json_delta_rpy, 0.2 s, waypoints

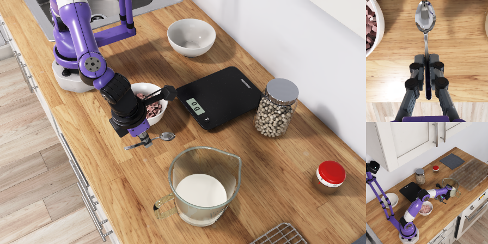R 363 19 91, -3 27 -96, 100 1 -3, 6. Camera 813 -199 770, -51 37 -78, 53 85 5

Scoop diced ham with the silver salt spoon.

{"arm": {"position": {"x": -29.4, "y": -4.3, "z": 27.4}, "rotation": {"roll": -9.5, "pitch": 0.2, "yaw": -2.6}, "grip": 0.00}}
